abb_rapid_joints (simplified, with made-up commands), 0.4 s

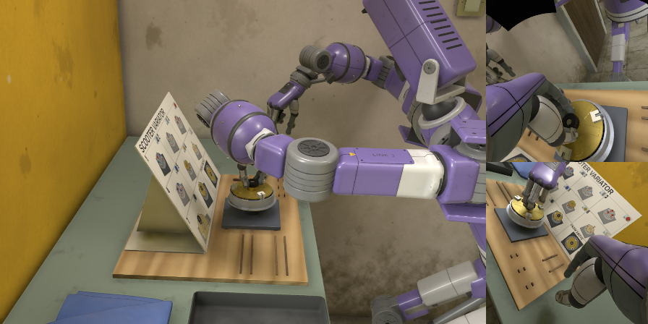R joints 140 84 -87 122 97 -65 5, 472 -271 149, 1 0 -100, 82 57 1, 14, tips 15 26 125, 15 67 125, 6 43 75, -10 40 66. L joints 128 15 -82 65 124 -93 -81, 531 -16 112, 0 -1 -100, 69 72 -1, 22, tips 15 -27 124, 24 -64 126, 6 -64 125, -10 -43 56. Torso joints 253. Base. Camera 441 1114 657, 9 -91 -40, -99 -11 2
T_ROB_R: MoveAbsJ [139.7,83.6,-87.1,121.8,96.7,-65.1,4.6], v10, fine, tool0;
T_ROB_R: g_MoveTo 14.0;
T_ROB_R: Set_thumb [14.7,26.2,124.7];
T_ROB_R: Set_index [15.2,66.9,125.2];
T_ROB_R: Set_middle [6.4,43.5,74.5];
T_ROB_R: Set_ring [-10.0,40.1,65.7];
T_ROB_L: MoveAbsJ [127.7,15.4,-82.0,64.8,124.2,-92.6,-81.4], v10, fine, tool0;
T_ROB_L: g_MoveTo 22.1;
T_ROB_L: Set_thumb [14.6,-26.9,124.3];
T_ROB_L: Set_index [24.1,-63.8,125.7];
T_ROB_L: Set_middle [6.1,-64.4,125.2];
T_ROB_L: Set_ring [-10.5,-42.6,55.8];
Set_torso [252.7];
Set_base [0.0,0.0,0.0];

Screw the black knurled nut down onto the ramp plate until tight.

T_ROB_R: MoveAbsJ [140.3,83.6,-86.7,121.8,97.2,-65.7,4.6], v10, fine, tool0;
T_ROB_R: Set_thumb [14.5,26.1,124.7];
T_ROB_R: Set_index [15.0,66.9,126.0];
T_ROB_R: Set_middle [6.3,43.5,73.8];
T_ROB_R: Set_ring [-10.0,40.1,65.8];
T_ROB_L: MoveAbsJ [132.6,-0.4,-90.5,42.9,125.8,-114.9,-119.8], v300, fine, tool0;
T_ROB_L: g_MoveTo 7.3;
T_ROB_L: Set_thumb [16.6,-44.8,119.3];
T_ROB_L: Set_index [22.1,-51.7,121.8];
T_ROB_L: Set_middle [5.5,-56.0,122.1];
T_ROB_L: Set_ring [-10.4,-42.6,55.7];
Set_torso [248.5];
Set_base [0.0,-0.1,0.0];
